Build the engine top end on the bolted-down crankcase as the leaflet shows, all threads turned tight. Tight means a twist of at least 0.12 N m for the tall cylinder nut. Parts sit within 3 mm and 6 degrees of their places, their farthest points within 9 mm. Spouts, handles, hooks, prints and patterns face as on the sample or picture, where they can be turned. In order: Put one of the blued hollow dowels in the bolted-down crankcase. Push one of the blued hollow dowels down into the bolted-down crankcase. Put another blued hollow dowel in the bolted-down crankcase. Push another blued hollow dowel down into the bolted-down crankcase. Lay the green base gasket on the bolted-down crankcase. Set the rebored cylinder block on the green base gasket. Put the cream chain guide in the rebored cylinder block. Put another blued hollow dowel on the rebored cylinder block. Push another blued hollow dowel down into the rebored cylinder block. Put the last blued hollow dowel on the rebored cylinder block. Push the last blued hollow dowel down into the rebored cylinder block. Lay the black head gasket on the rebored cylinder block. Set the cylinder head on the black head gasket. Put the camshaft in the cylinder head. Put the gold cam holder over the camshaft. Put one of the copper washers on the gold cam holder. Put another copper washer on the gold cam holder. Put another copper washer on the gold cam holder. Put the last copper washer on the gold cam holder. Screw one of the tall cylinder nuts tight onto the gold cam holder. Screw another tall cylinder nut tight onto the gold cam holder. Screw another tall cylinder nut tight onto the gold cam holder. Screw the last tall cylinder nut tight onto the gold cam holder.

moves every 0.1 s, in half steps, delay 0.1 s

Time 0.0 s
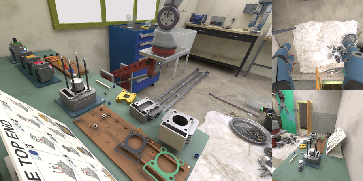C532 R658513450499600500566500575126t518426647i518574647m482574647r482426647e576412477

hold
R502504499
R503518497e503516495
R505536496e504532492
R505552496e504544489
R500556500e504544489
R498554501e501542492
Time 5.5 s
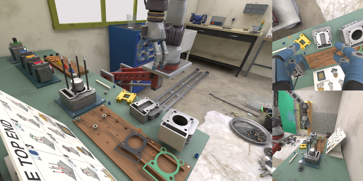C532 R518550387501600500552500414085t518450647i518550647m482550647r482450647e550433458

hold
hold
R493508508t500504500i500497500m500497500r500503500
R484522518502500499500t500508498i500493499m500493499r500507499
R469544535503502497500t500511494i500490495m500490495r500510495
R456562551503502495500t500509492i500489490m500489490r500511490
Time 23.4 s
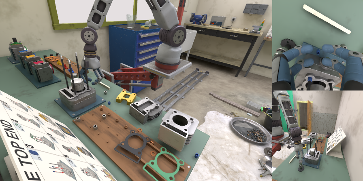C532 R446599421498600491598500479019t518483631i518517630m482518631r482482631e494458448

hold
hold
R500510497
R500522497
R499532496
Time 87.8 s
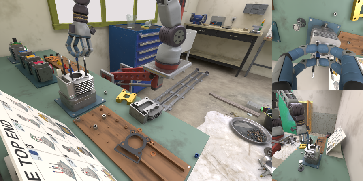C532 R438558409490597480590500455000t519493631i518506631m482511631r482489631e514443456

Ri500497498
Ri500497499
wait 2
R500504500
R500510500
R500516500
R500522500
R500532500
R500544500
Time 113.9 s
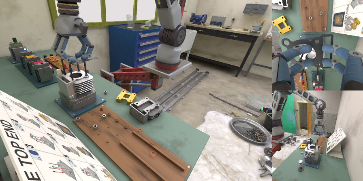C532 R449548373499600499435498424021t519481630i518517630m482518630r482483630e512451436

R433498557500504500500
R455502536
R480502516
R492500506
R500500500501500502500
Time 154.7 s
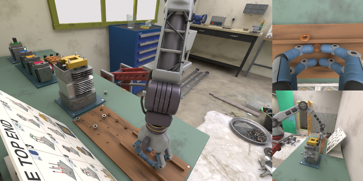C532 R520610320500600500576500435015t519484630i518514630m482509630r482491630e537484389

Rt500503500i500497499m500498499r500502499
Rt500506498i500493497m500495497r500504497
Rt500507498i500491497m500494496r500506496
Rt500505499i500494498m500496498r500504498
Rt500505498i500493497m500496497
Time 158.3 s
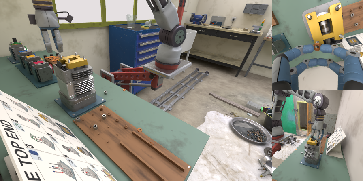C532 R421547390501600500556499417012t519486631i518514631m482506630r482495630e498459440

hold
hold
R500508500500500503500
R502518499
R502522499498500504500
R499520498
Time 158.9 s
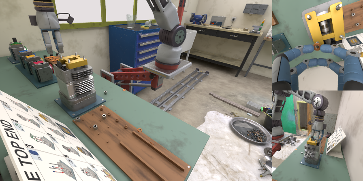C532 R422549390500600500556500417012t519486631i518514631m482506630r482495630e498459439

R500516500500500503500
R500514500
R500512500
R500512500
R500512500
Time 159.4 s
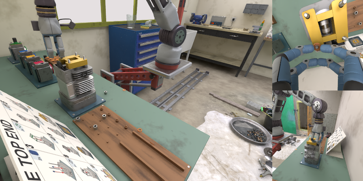C532 R422553390498600499556501417012t519486631i518514631m482506630r482495630e498459439

R500508500
hold
hold
R500500500
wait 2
R500500500497500503500t500503498i500495498m500497498r500503498
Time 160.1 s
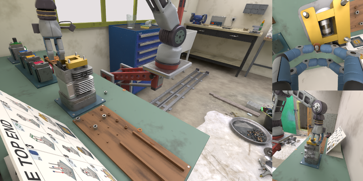C532 R422555390498600499556501417012t519486631i518514631m482506630r482495630e497459439

R501498502495500507500t500500501i500499500m500499500r500501500
Rt500499500i500501500m500501500r500499500
hold
Rt500498500i500502500m500501500r500499500
Rt500497500i500504500m500507500r500493500
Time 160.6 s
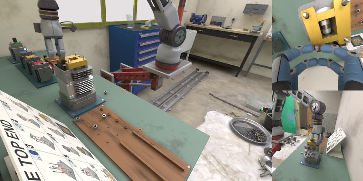C532 R422555390495600497556500417013t519485631i518514631m482508630r482493630e499458440

Rt500494500i500507500m500511500r500488500
Ri500507500m500512500r500488500
Rm500508500
Rt500500499i500501499
Ri500499500r500498500
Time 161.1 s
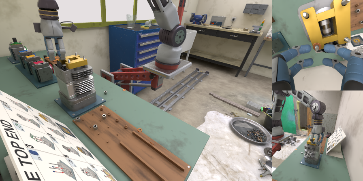C532 R422555390495600497556500417027t519479631i518522631m482520630r482481631e499458440

Rt500501500
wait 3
R500484500
R503468497
R518454491500498500500
R542456479500496500500t500499500i500501500m500501500
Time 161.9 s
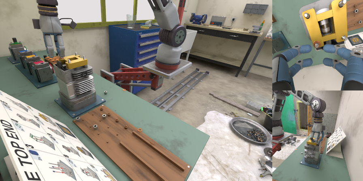C532 R422552390495600497556500417025t519480631i518520631m482520630r482480631e500457440

R576468464500496500500
R606486453502494499500
R622510447503492497500
R624526446503492497500
R621546446502490496500
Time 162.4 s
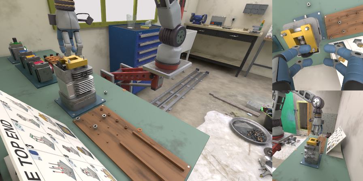C532 R441546381495600498560501420026t519479631i518521631m482521631r482480631e512449439

R616556450502490496500
R610572455503490495500
R607578457503490495500
R601586459502488496500
R599590461502490496500
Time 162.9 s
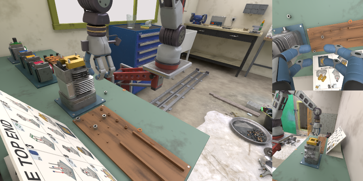C532 R473563368499600501567501426027t519479631i518521631m482521631r482480631e522449432

R596594463502490496500
R595596464502490496500
R596594466502490496500
R596592463502492496500
R595586464500492497500
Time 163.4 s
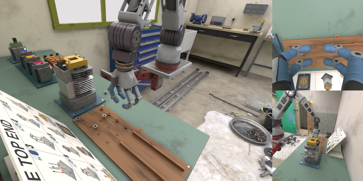C532 R497586359501600503573501432027t519479631i518521631m482521631r482480631e526455418

R589576467500494497500
R568554476
R543534483499498498500
R521514494
hold
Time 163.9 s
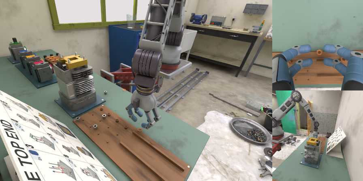C532 R514601353502600504576500435027t519479631i518521631m482521631r482480631e532463406

hold
hold
R499510498
R500522497
R502534499
R502536499
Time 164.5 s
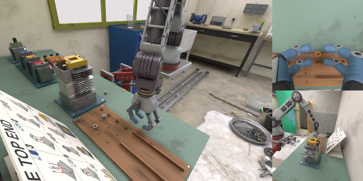C532 R515603352503600503576500435027t519479631i518521631m482521631r482480631e532465405

R500532500
R500524500t500502500i500498500m500498500r500502500
R500514500497500503500t500506500i500495500m500495500r500505500
R500506500494500505500i500495500
Ri500495500m500496501r500504501
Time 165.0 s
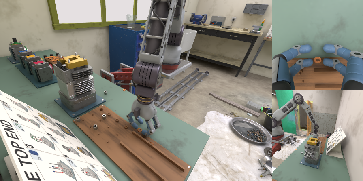C532 R515610352502600503576500435023t519481631i518520631m482520630r482481630e531469401

Rt500503500i500495500m500496501r500504501
Ri500495500m500495501r500505501
Rt500503500i500495500m500495500r500505500
R500504500t500504500i500495500m500500499r500500499
Ri500495500m500500499r500500499
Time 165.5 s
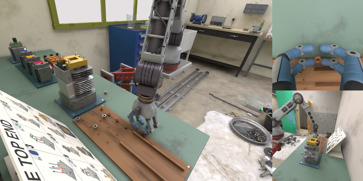C532 R515609352500600500576500435011t519486631i518513631m482515631r482485631e532468402

Rt500504499i500495499
Rt500504499i500494499
Rt500504500i500496500
Rt500503500
Rt500504500
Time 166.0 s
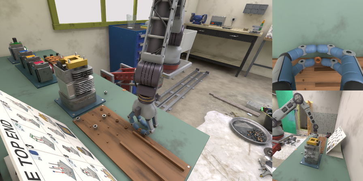C532 R515610352500600500576500435000t519492631i518506631m482515630r482485630e532468402

Rt500500499i500497498m500498500r500502500
Rt500500498i500496497m500497499r500503499
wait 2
R500496500
R500488500
R500480500
R497474503
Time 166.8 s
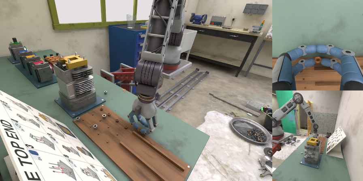C532 R515608352500600501576500435000t519492630i518505630m482515630r482485630e532468402

R486458514500502500500
R471438528500504500500
R451418550500506500500
R432410565500506500500
R421410580500508500500
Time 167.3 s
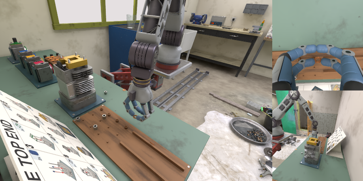C532 R508594359500600500574500433000t519492630i518505630m482515630r482485630e531459411

R416414584502510499500
R413416586503512500500
R413418586503512500500
R413422586501512502500
R410422586500512500500
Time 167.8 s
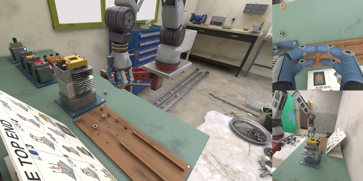C532 R489575378501600500568500427000t519492630i518505630m482515630r482485630e527446433

R406424584500512500500
R403426581503510500500
R400430576503510500500
R392436570503510500500
R385448555501508502500
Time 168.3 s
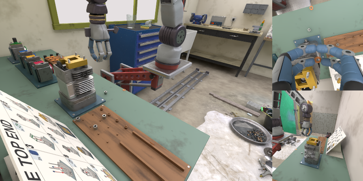C532 R463554400502600500560499420000t519492630i518505630m482515630r482485630e524440449

R387464538501506502500
R408480523
R438490512500504500500
R470498504
hold
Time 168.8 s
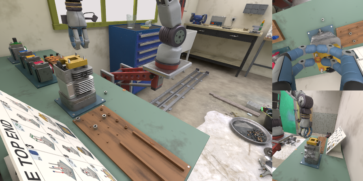C532 R440547408502600500557499418000t519492630i518505630m482515630r482485630e514444452

hold
hold
hold
hold
R500508500497500500500
R500516500494500499500
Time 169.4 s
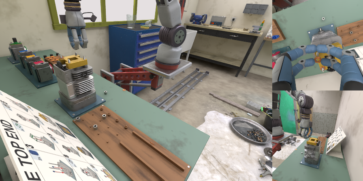C532 R440548408501600500556499417000t519492630i518505630m482515630r482485630e513445451

R500522500493500498500
R500520500
R500518500
R500514500499500498500
R498514501
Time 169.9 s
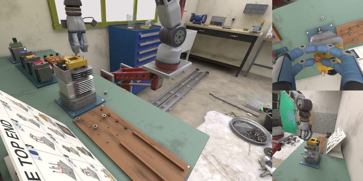C532 R440552408502600497556496418000t519492630i518505630m482515630r482485630e511445452

R498512501
R500510500
R500508500
hold
R500502500
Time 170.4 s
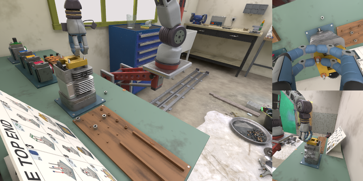C532 R440555408503600496556495418000t519492630i518505630m482515630r482486630e510446451

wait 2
R500500500503500497500t500500499i500499499m500499499r500501499
R500500500505500493500t500495500i500506500m500502500r500498500
Rt500490502i500513501m500505501r500495501
Rt500489501i500515501m500506501r500494501
R500498500
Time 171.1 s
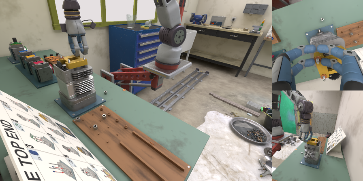C532 R440555408506600498556495417006t519487630i518509630m482516630r482484630e509447450

hold
hold
hold
hold
R500484500
R503468497503498500500
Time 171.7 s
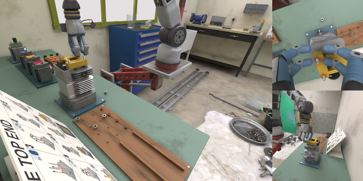C532 R440555408506600498556495417025t519479631i518520631m482520631r482480631e509447450

R514454486508492501500
R533458468517482502500t500499500i500501500m500501500r500499500
R564474443531466503500i500502500r500498500
R588496421543450509500
R602520410553436511500m500501500
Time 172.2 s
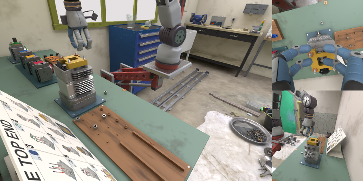C532 R446546403504599510566505425026t519479631i518521631m482521631r482479631e514446447

R602532410557426516500
R597542416557422516500
R592546423554418518500
R584550432551416518500
R582552436549414519500
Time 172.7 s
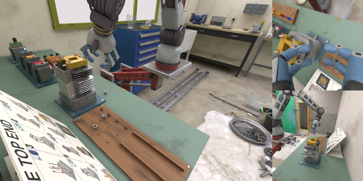C532 R469553383472583547592538488028t519478631i518522631m482522631r482478631e527452423

R576554441544412519500
R574556442541410519500
R571558448538410518500
R571560448537408517500
R568560450534406516500
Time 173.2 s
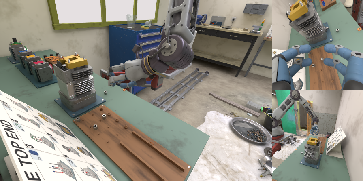C532 R485564369429560538568542561028t519478631i518522631m482522631r482478631e545459407

R568560450533406515500
R568564450530406512500
R568566447529404510500
R571570442526404510500
R576572438525406508500
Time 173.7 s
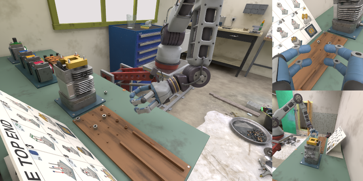C532 R502580355412545486495521598028t519478631i518522631m482522631r482478631e558465400

R579568436522414505500
R573560438521426504500
R555542448514448501500
R534526465507470499500
R513510481502486499500
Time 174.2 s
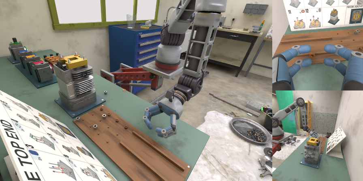C532 R522596338438549439430500571028t519478631i518522631m482522631r482478631e560473393

hold
R499498498
hold
hold
R492506493
R486512486
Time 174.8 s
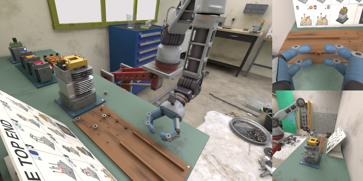C532 R525599335444550434424500565028t519478631i518522631m482522631r482478631e560474393

R482518481
R482518478
R485518481
R486514486t500502500i500498500m500498500r500502500
R492506493497500503500t500505500i500494500m500494500r500506500
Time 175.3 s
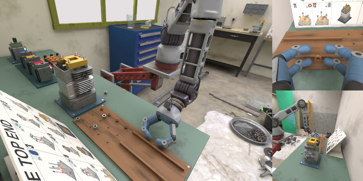C532 R522602331444550434424500565028t519478631i518522631m482522631r482478631e557478390

R499502498494500505500
R502500499494500505500t500504500i500494500m500495500r500505500
Ri500494500m500495500r500506500
Rt500502500i500494500m500495500r500505500
Rt500503500i500494500m500495500r500505500
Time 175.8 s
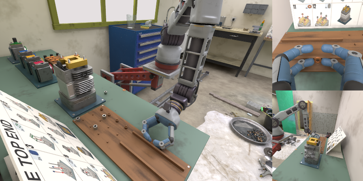C532 R520603330443547433424500565015t519484631i518515631m482516631r482484631e557481388

Rt500504500i500494500m500500499r500500499
Rt500504500i500494499m500500499r500500499
Rt500504500i500494499
Rt500504500
Rt500504500
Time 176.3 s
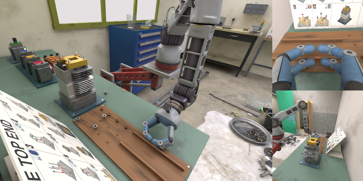C532 R520603330443547433424500565002t519489631i518507631m482514630r482486630e557480388

Rt500504500i500499500
Rt500504499
Rt500500499m500499500r500501500
Rt500501498i500496498m500496499r500504499
hold
Ri500496498
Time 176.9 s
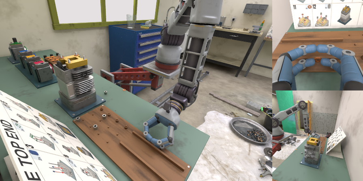C532 R520603330443547433424500565000t519492631i518505631m482514631r482486631e557481388

R500498500r500504498
R501494502
R501490502
R503488503
R501490502
hold
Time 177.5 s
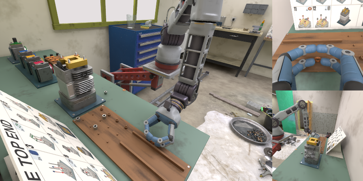C532 R521602330443547433424500565000t519492631i518504630m482514631r482486631e557479389

R500500500
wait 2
R500488500500502500500
R498472504499508498500
R483446517495528497500
R465432533489550493500i500498498
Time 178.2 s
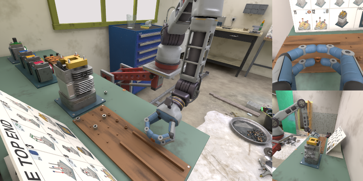C532 R520597331441547435426501568000t519492631i518504630m482514631r482486631e558476391

R448424550483574485500
R435430560478588482500
R431438561472596479500
R431448561471598477500t500501499
R434452558469598474500
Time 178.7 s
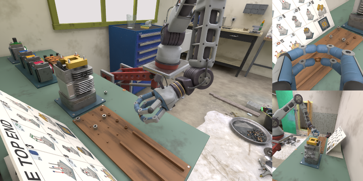C532 R505581345416549476485522596000t519492630i518505630m482514631r482486631e559465400

R436454557466596474500
R436456554461594475500
R436458554459592474500
R436458554456590474500
R434458556454588475500
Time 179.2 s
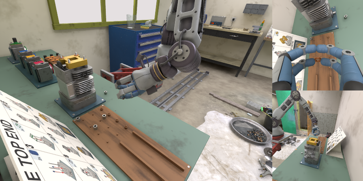C532 R490570360430568522563544564000t519491630i518505630m482514631r482486631e547458408

R433458557450586476500
R433460560448584478500
R434458564445582480500
R430458567442582480500
R425454573439580482500
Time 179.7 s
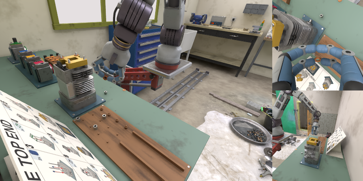C532 R476562374462588527591541492000t519491630i518504630m482514631r482486631e533449425

R421452577439578485500
R421452580442572488500
R421456580446562490500
R438468563462544495500
R457480542477526498500
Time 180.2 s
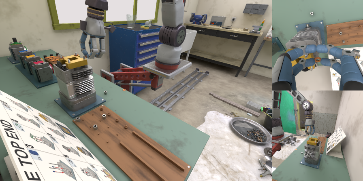C532 R456550393483598492563505422000t519491630i518504630m482514631r482486631e528439450

R482494519492510499500
hold
R502502499500500500500
hold
hold
hold
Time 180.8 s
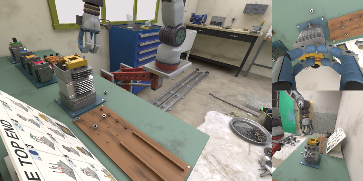C532 R452548397483598487556499417000t519491630i518504630m482514631r482486631e527438455

R500508500
R500516500
R500522500
R500520500
R500518500
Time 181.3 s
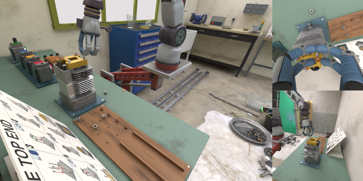C532 R452551397483598487557499418000t519491630i518504630m482514631r482486631e526439454

R500514500
R500514500
R500514500
R500512500
R500508500
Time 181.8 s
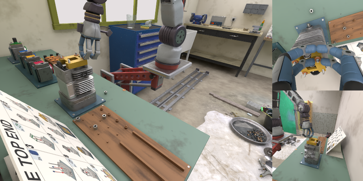C532 R452555397483598487557499418000t519491630i518504630m482514631r482486631e525439453

hold
hold
hold
R500498500502500496500t500500499i500499499m500497498r500503498
R500498500505500493500t500495500i500506500m500501499r500499499
R500498500503500495500t500489502i500514501m500505500r500495500
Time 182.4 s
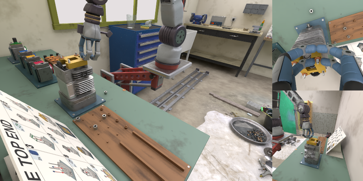C532 R452556397483598487557499418000t519491630i518504630m482514631r482486631e524440452

Rt500489501i500516501m500506500r500494500
R500500500
Ri500506500
hold
hold
